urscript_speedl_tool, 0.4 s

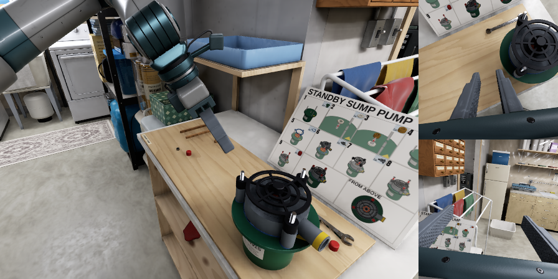R 236 -46 38, 74 7 67, 66 3 -75, 128. L 31 253 426, 47 87 11, 24 -1 -97, 30. Base. Camera 491, -1 50 87, 100 1 0

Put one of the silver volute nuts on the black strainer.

speedl(in_tool([0.000, 0.000, 0.000, 0.00, 0.00, 0.00]), a=5) # right
rq_move(0) # right
speedl(in_tool([-0.065, -0.216, 0.056, 0.39, -0.30, -0.94]), a=5) # left
rq_move(195) # left
set_base([0.000, 0.000, 0.000])
